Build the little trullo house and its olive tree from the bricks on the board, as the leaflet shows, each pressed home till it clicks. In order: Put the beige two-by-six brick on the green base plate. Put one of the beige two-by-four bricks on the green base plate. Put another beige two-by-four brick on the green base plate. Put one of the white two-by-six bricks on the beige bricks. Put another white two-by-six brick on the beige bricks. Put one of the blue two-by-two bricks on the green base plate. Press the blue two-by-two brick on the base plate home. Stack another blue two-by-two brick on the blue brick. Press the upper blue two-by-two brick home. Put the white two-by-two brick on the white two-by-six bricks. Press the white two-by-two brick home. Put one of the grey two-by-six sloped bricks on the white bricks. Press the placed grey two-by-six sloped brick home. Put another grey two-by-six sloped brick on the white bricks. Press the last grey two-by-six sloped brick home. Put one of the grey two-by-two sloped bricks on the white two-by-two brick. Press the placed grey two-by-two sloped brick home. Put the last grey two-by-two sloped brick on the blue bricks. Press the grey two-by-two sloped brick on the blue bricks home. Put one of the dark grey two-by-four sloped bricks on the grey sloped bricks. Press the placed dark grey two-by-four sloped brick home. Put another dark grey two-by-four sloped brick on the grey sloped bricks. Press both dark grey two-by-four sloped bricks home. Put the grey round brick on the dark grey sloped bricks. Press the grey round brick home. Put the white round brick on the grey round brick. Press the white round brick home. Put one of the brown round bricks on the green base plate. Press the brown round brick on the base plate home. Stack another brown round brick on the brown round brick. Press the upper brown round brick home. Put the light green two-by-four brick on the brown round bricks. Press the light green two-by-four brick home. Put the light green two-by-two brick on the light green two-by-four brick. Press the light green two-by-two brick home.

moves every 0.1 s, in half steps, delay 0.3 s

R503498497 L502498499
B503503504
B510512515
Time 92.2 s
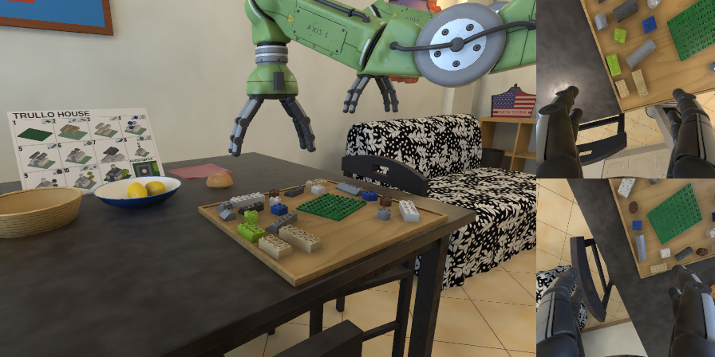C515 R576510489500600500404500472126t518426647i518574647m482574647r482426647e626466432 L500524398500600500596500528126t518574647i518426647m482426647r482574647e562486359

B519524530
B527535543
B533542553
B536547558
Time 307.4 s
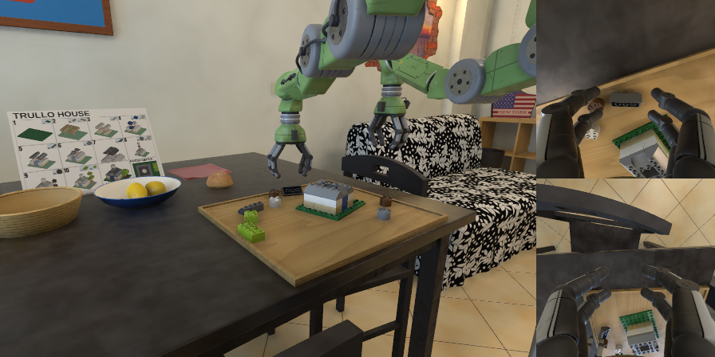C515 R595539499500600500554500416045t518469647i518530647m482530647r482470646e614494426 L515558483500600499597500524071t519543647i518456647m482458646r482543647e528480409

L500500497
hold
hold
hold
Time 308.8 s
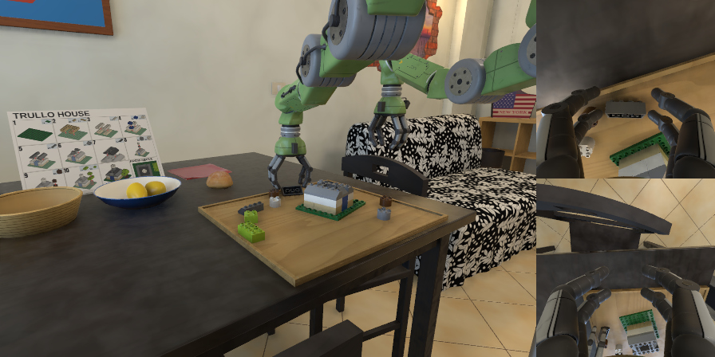C515 R595539499500600500554500416045t518469647i518530647m482530647r482470646e614494426 L515568483500600502597500525071t519543647i518456647m482458646r482543647e528485408

hold
hold
hold
Lt500501500i500499500m500506500r500494500
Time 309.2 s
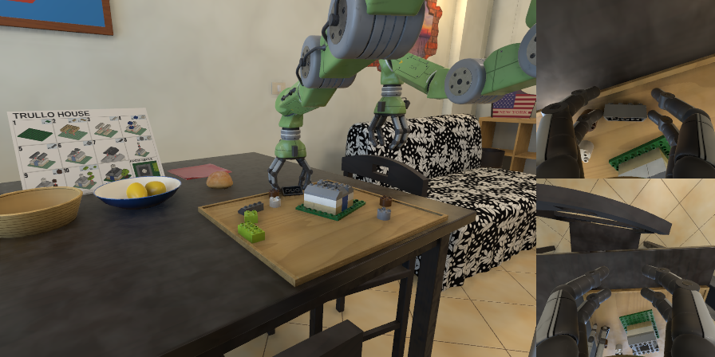C515 R595539499500600500554500416045t518469647i518530647m482530647r482470646e614494426 L515569483500600502597500524071t519543647i518456647m482458646r482543647e528485408

hold
Lm500506500r500494500
Lr500496500
Lm500506500r500494500
Lm500508500r500492500
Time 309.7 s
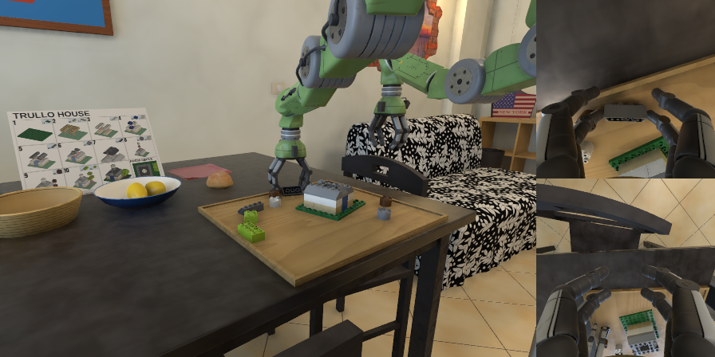C515 R595539499500600500554500416045t518469647i518530647m482530647r482470646e614494426 L515569483500600502597500524072t519544647i518456647m482461647r482538647e528485408

Lm500510500r500490499
Lm500511499r500489499
Lm500513498r500487498
Lm500514497r500486497
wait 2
L499488496
L499474496503500500500e501504489
Re498504504 L500456490506498501500e504512473
L498446478510494502500e507524455
L497444461518488506500e514550422
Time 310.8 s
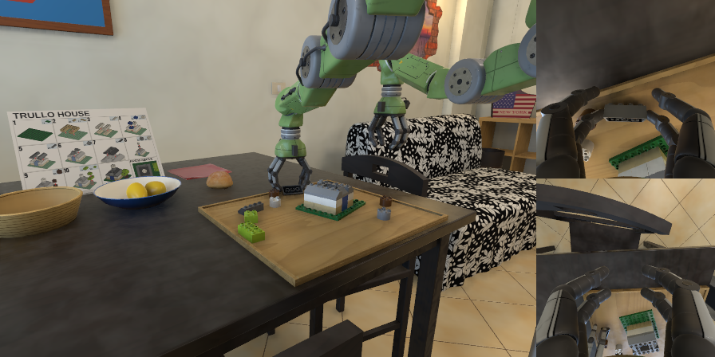C515 R595539499500600500554500416045t518469647i518530647m482530647r482470646e614494426 L515568483500600502597500525072t519544647i518456647m482463647r482537646e528485408

Re500500503 L497446443525482508500e519564397
L499452429530478512500
L496458423534474516500
L495468419536472519500
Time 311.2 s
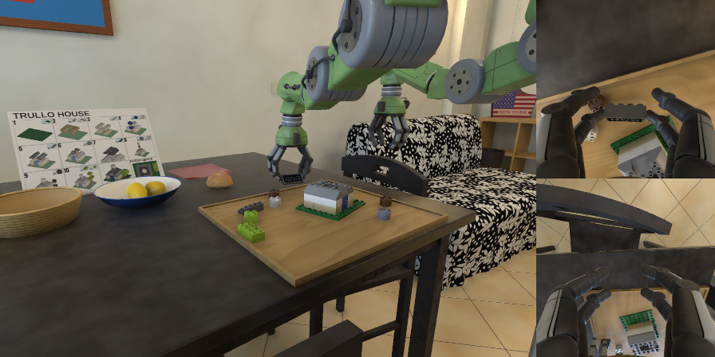C515 R595539499500600500554500416045t518469647i518530647m482530647r482470646e614494426 L514557478496599513595500530072t519544647i518456647m482463647r482537646e530491396

L497474417535470521500
L498480419535470523500
L497486420536470525500
L497490417534470526500
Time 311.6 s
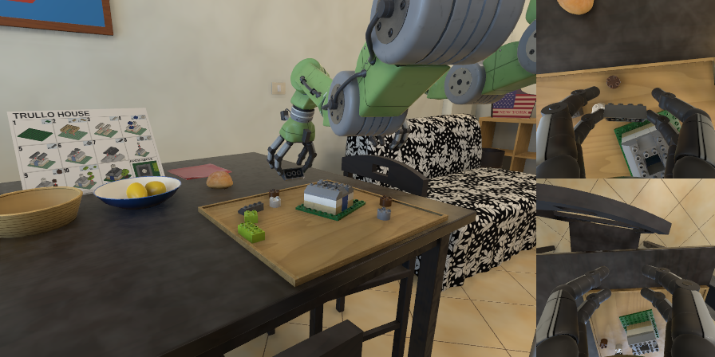C515 R595539499500600500554500416045t518469647i518530647m482530647r482470646e614494426 L513548460478590537587500550072t519544647i518456647m482463647r482537646e537506362

L497492417533470530500
L498496419531470532500
L497500420529470533500
L498506422529470536500
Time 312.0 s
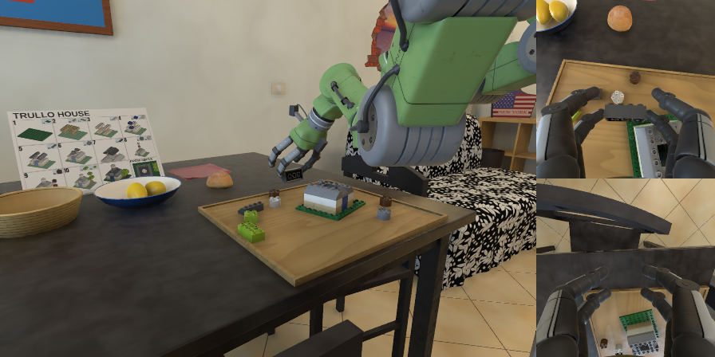C515 R595539499500600500554500416045t518469647i518530647m482530647r482470646e614494427 L512545446457575549575500566072t519544647i518456647m482463647r482537646e539510342

L498510424528470537500
L497516430524474535500
L498520437521476532500
L499528449516480526500
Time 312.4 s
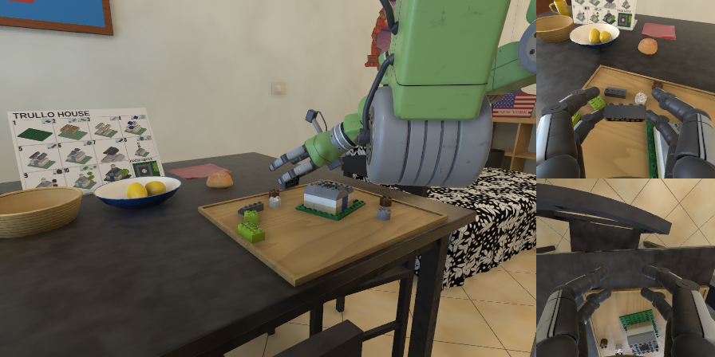C515 R595539499500600500554500416045t518469647i518530647m482530647r482470646e614494427 L510545429431551551560501580072t519544647i518456647m482463647r482537646e535511324

L501534463511486520500
L501546479505492512500
L501554492
L500548497
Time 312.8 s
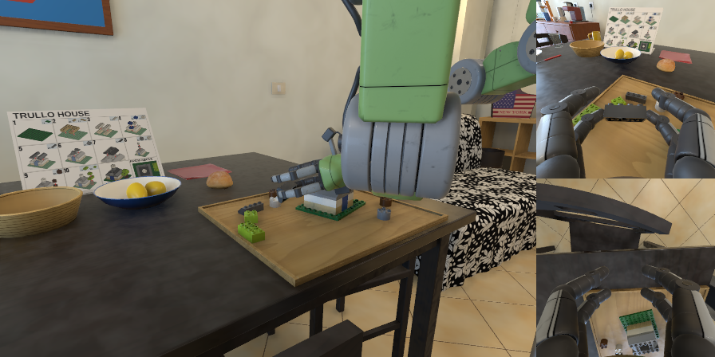C515 R595539499500600500554500416045t518469647i518530647m482530647r482470646e614494427 L509549417415529545546500589072t519544647i518456647m482463647r482537646e529512322

L500538497500498500500
L500526497
L502516499
L500510500
